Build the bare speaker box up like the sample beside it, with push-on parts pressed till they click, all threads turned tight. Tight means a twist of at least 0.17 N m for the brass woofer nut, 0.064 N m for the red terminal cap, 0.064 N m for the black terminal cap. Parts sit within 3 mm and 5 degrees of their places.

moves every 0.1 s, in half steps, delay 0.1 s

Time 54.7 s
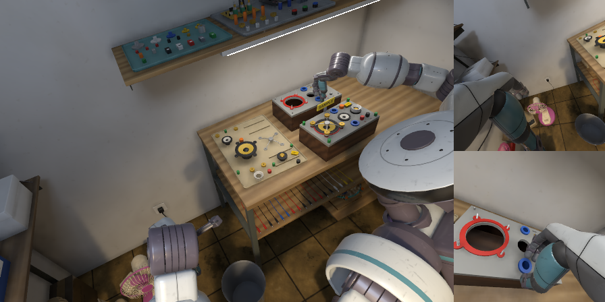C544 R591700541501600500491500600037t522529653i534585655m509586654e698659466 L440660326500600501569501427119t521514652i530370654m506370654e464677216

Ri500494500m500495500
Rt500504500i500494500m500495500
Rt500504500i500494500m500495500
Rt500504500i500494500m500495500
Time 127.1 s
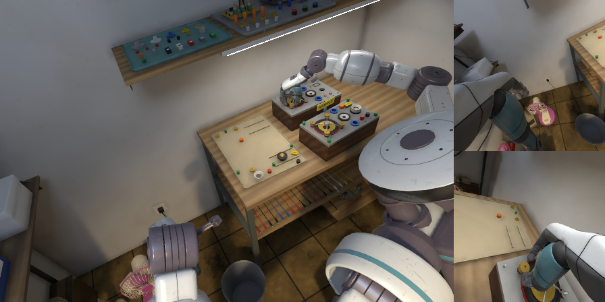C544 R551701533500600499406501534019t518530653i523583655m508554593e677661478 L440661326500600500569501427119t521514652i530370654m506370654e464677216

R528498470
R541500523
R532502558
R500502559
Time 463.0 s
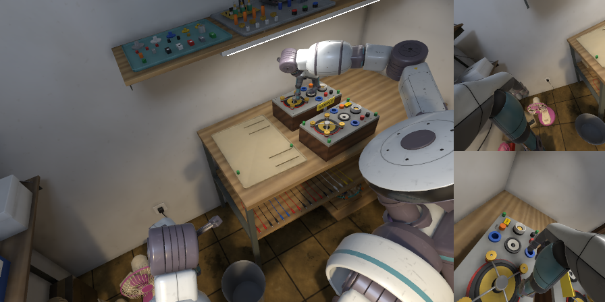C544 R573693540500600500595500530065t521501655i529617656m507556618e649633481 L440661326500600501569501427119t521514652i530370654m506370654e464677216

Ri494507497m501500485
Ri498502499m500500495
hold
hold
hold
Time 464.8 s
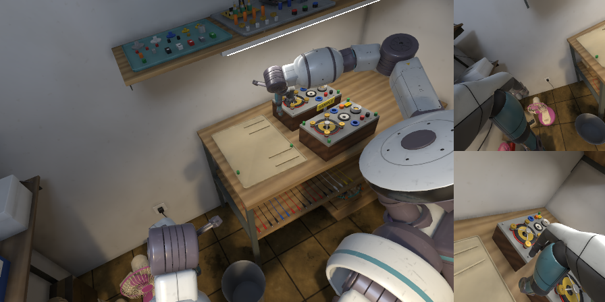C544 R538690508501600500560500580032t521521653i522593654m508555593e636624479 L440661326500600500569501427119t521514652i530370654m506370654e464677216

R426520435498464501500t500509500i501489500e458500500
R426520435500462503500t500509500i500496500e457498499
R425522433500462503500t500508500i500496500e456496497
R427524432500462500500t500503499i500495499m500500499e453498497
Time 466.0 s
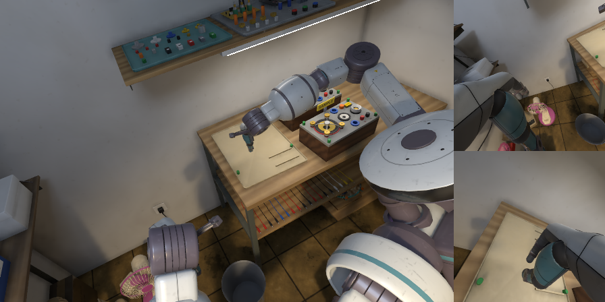C544 R491706464501600500480501598005t522539652i524576654m508554592e604625476 L440661326500600500569501427119t521514652i530370654m506370654e464677216

R429544438500464503500e444526491
R435550443500468503500e446526490
R459552463498480501500
R482546486498492501500
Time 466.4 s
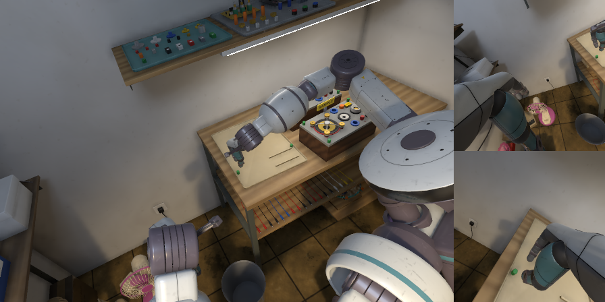C544 R476716451501600500457500590011t521536653i523580655m508554593e591630474 L440661326500600500569501427119t521514652i530370654m506370654e464677216

R497528500500498503500
hold
hold
hold
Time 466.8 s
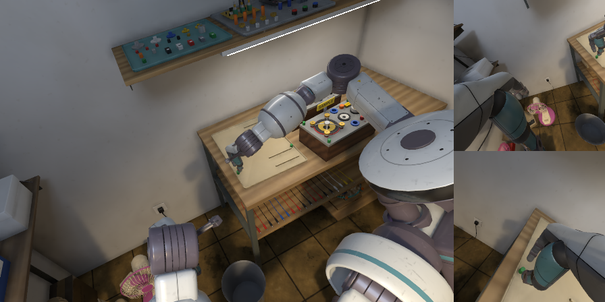C544 R476721451500600500455500589011t521536653i523580655m508554593e589634474 L440661326500600501569501427119t521514652i530370654m506370654e464677216

hold
hold
hold
hold
R501516502
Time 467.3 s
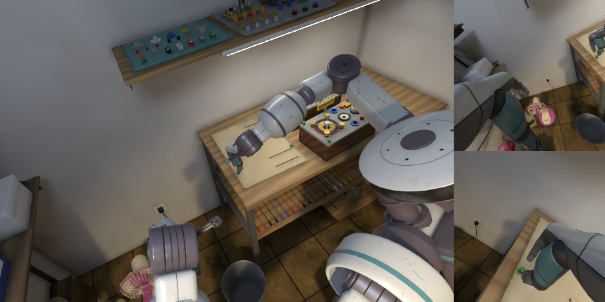C544 R475721451500600500455500589011t521536653i523580655m508554593e589634474 L440661326500600501569501427119t521514652i530370654m506370654e464677216

R501532504
R501538504e494514502
R500532503
R500520500
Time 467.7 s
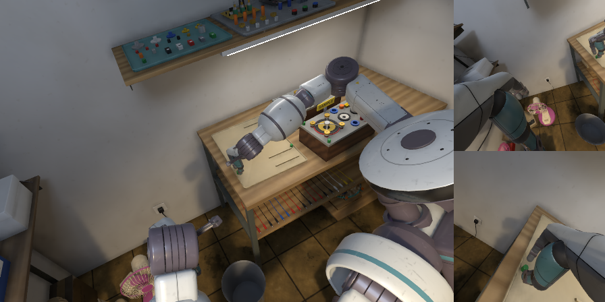C544 R476727452500600500455500590011t521536653i523580655m508554593e588636474 L440661326500600501569501427119t521514652i530370654m506370654e464677216

R502514499
hold
hold
Rt500501501i500497500
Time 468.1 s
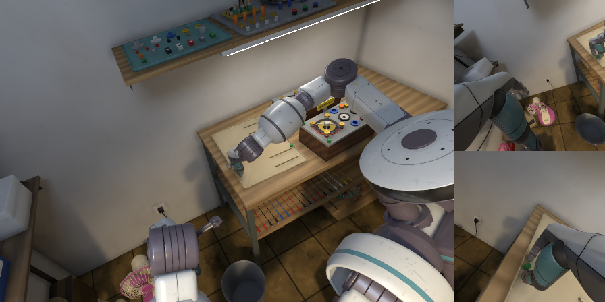C544 R476729451500600500455500589011t521536653i523580655m508554593e587638475 L440661326500600501569501427119t521514652i530370654m506370654e465677216

Rt501504501i501494500
Ri501494500
Rt500506500i501494500
Rt500506500i501494500
Rt500506500i501494500
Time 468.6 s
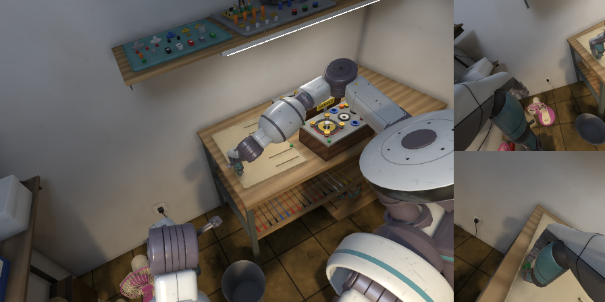C544 R476729451500600500455500589004t522540654i524574655m508554593e587638475 L440661326500600501569501427119t521514652i530370654m506370654e465677216

Rt500503499i500497499
Rt501506498i501494498m500500498
Rt501508497i501492497m500499496
R500496500
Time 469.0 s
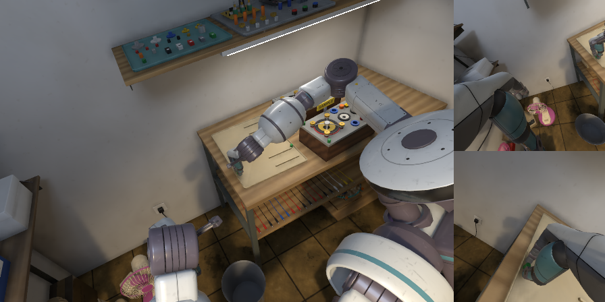C544 R476729451500600500455500589001t521542654i524572655m508554593e588638475 L440661326500600501569501427119t521514652i530370654m506370654e465677216

R500488500t500509497i501491497m500500496
R500480500m500500496
R499476498t501509498m500500496
R499472498
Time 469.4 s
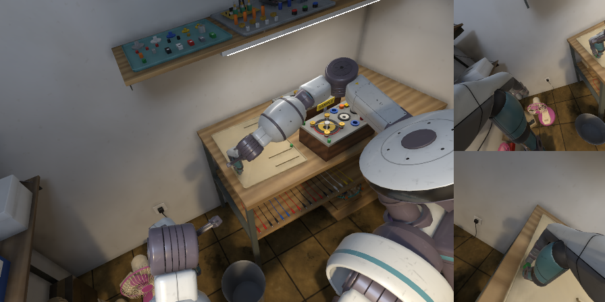C544 R476727451500600500455500590000t521542653i524571655m508554587e588637475 L440661326500600501569501427119t521514652i530370654m506370654e465677216

R500472500m500500496e505482497
R501482502499500498500e502484496
Rm500500496
hold
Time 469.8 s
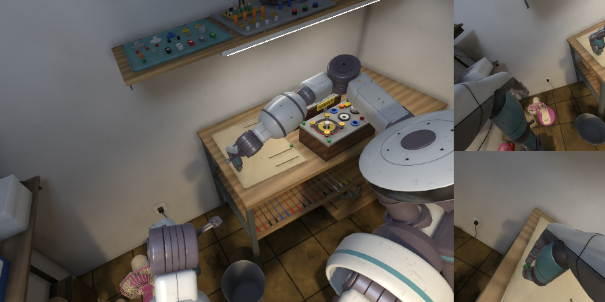C544 R476722451500600500455501589000t521542654i524571655m509554583e589634474 L440661326500600501569501427119t521514652i530370654m506370654e464677216

Rm500501497
R500500500
hold
R505488504
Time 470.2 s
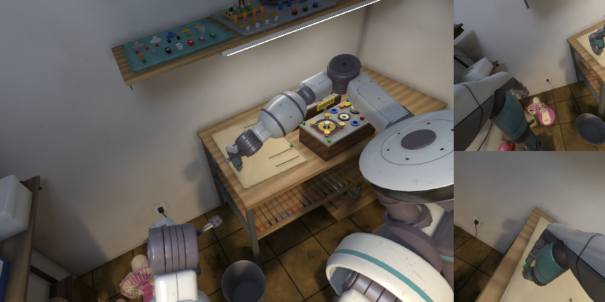C544 R476722451501600499455501589000t521542654i524571655m509555579e589634474 L440661326500600501569501427119t521514652i530370654m506370654e464677216

R514470512500498500500
R533454528500496500500
R554448548500494500500e583476519
R567452560500492500500e600482522
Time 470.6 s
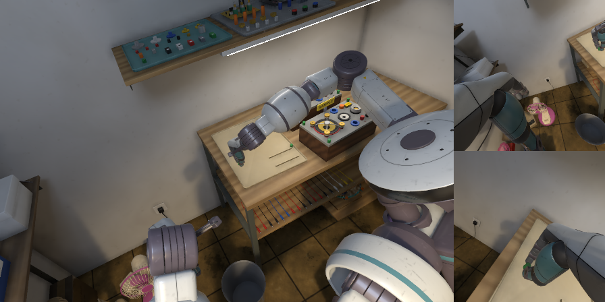C544 R480715455501600500454501589001t521542654i524571655m509555579e594632475 L440661326500600501569501427119t521514652i530370654m506370654e465677216

R574456565500490500500e608488521
R575464567500490500500e610492517
R575466567500492500500e608500514
R578472567499492498500e609508511
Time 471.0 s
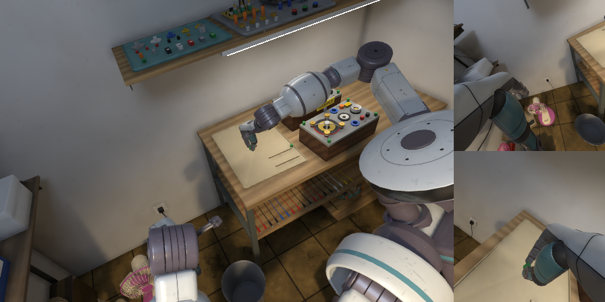C544 R496706469500600500448500585001t521542654i524571655m509555579e616628480 L440661326500600501569501427119t521514652i530370654m506370654e464677216

R576472568500490500500
R579476569500490500500e606538508
R579476569500492500500e604544504
R577478570499492498500e599536498
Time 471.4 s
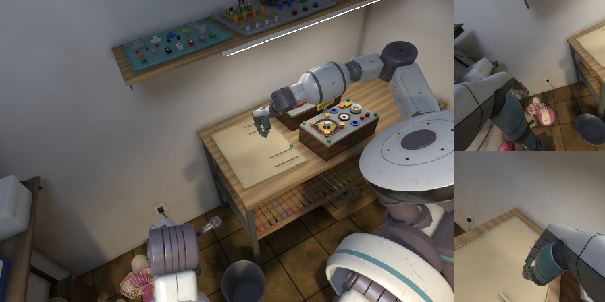C544 R512700484500600500442500581001t521542654i524571655m509555579e639633482 L440661326500600501569501427119t521514652i530370654m506370654e464677216

R577478570500490500500e595520488
R579482569500490500500e592534488
R579482569500492500500e585546488
R580488571499492498500e580540485
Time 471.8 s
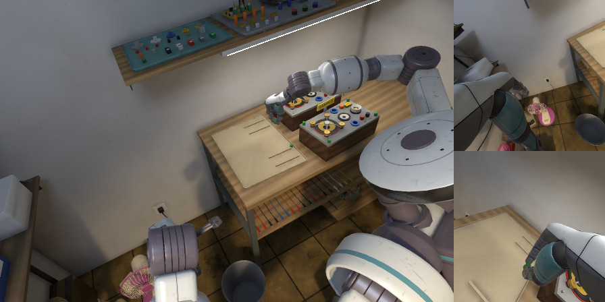C544 R529696499500600500436500577001t521542654i524571655m509555579e660640480 L440661325500600501569501427119t521514652i530370654m506370654e464677216

R578488572500490500500e572528480
R577492570500490500500e568522478
R577498566500492500500
R561510555500494500500
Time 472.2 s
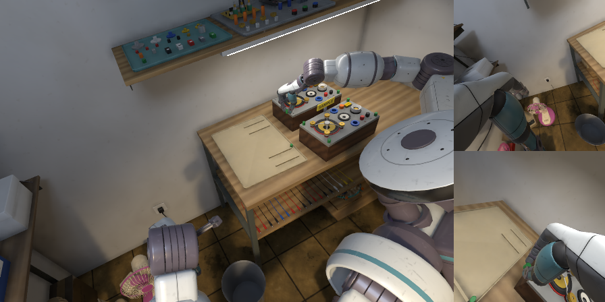C544 R546694514500600499431501572001t521542654i524571655m509555579e676647476 L440661326500600501569501427119t521514652i530370654m506370654e464677216

R536526533500496500500
R515526514
R502514503
hold
